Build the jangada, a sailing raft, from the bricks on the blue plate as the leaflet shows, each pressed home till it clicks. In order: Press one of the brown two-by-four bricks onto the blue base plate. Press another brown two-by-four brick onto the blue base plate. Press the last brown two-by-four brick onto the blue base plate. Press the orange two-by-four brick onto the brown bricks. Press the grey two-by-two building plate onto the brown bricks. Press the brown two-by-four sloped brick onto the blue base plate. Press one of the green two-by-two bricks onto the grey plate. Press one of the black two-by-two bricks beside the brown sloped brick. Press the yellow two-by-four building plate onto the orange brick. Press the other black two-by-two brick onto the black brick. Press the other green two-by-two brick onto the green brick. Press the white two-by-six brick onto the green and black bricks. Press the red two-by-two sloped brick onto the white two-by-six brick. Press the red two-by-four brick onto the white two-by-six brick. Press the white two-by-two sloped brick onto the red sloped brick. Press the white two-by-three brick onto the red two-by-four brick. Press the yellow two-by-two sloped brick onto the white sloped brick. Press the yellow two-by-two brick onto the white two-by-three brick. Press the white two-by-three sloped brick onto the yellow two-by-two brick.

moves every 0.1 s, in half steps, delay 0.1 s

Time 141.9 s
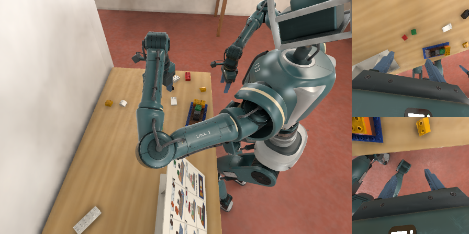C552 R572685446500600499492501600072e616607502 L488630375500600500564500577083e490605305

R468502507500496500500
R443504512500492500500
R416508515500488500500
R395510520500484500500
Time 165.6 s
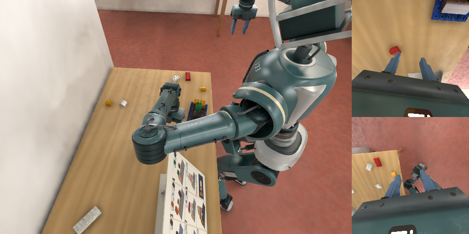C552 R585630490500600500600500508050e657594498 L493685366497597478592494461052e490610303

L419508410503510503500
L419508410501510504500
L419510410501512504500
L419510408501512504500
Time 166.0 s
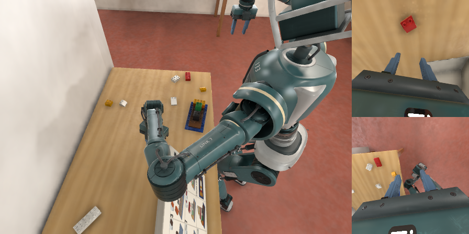C552 R585630490500600500600500508050e657594498 L475687346494598480589495454052e502613286

L419508408501510502500
L419508408501510502500e533512473
L417508408501510504500e527512480
L419508408501510504500e517506488
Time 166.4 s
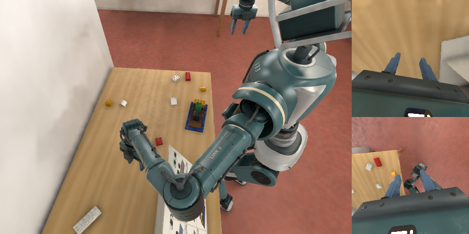C552 R585630490500600500600500508050e657594498 L457688325492598481585496447052e510616279

L419508408501510504500e507502495
L418508406501510504500
L416508407499510504500
L417508408499510503500
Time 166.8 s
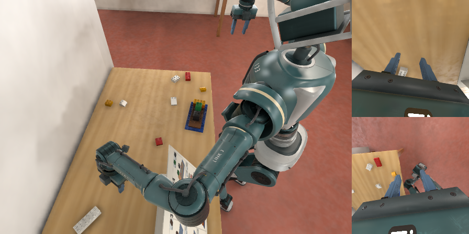C552 R585630490500600500600500508050e657594498 L442690306490598483581498441052e510616278

L420508412501510502500
L433508424501508504500
L445510441499506504500
L465514466499504503500
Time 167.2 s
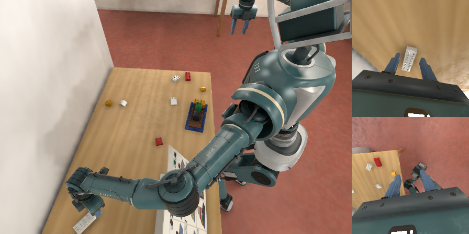C552 R585630490500600500600500508050e657594498 L426692287488598485577499436052e504615284

L483516489
L495510498
hold
hold
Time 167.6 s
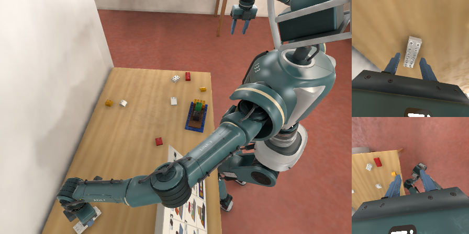C552 R585630490500600500600500508050e657594498 L422695283487598485576500435052e500616288

hold
L499512496
L499524490
L499528492
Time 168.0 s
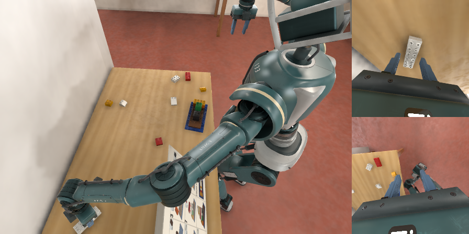C552 R585630490500600500600500508050e657594498 L422696282487598485576500435052e500616289

L499526498500498500500
L500516500
hold
hold
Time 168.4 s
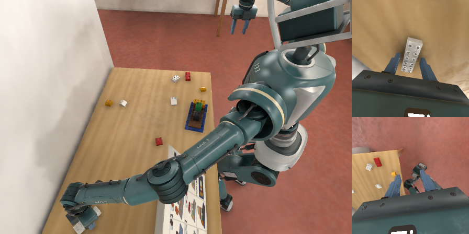C552 R585630490500600500600500508050e657594498 L422701281487598485576500435052e498617291

L500500500500500500460
L500500500500500500460
L500500500500500500460
L500500500500500500460
hold
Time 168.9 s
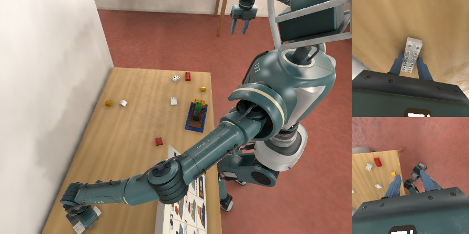C552 R585630490500600500600500508050e657594498 L422701281487598485576500435033e498617291

hold
L500496500
L501484502
L501472504
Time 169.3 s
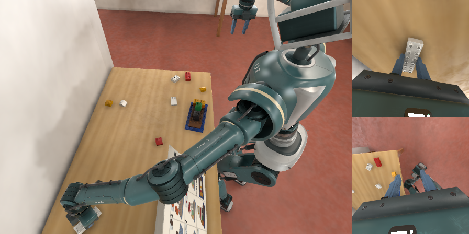C552 R585630490500600500600500508050e657594498 L422701281487598485576500435031e498617291

L514464516
L532462535502498499500
L554468562502494499500
L574478584501490497500
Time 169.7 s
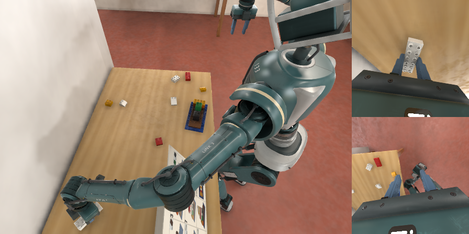C552 R585630490500600500600500508050e657594498 L426692286487598485577500436031e506615282

L583484596501490497500
L586488599501490497500
L588490598501490497500
L587490596501490497500e513506493
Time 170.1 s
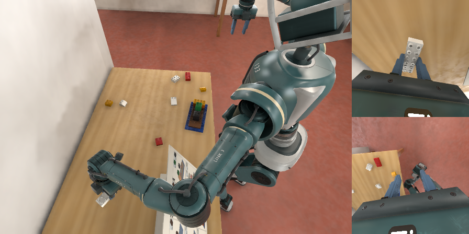C552 R585630490500600500600500508050e657594498 L442689304488598484581500442031e512615277

L589490596501488497500
L590488598501488497500
L590490598501490496500
L587490596501490496500
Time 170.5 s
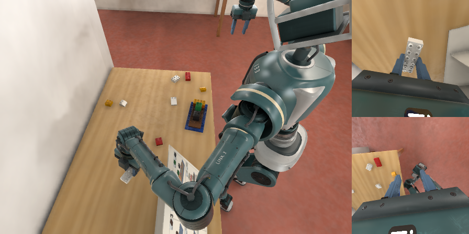C552 R585630490500600500600500508050e656594498 L460686325488598483586501449031e513616277

L587490596499490496500
L589490596499488496500e443488550
Re502494499 L588490594499488498500e438482564
L586490593499490498500e435482580
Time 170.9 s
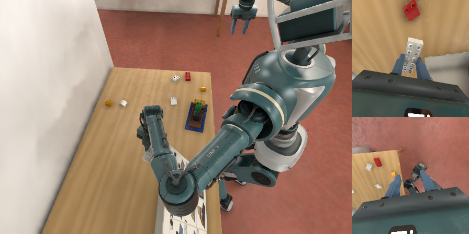C552 R585630490500600500600500508050e657594498 L479684347491598482590500456031e503614285

L584488593499490498500e434484595
L584488593499490498500e437484609
L584490593499488498500e443482620
L584490593499488498500
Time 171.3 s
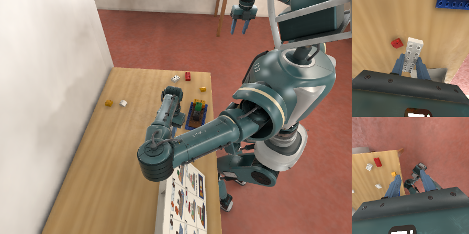C552 R585630490500600500600500508050e657594498 L497681368491598481593501462031e489610305

L583488596499490498500
L583490596501490497500
L581492597501488497500
L580494595499490498500e509498641
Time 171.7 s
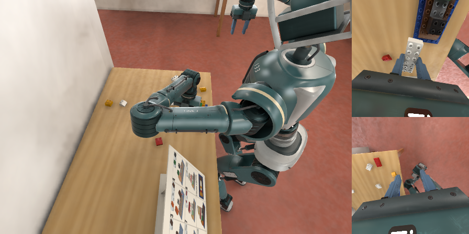C552 R585630490500600500600500508050e657594498 L518679391494598481596501471031e482609343

L570500584500492500500e517498619
L555504565502492499500e521504588
L533512539
L514516516
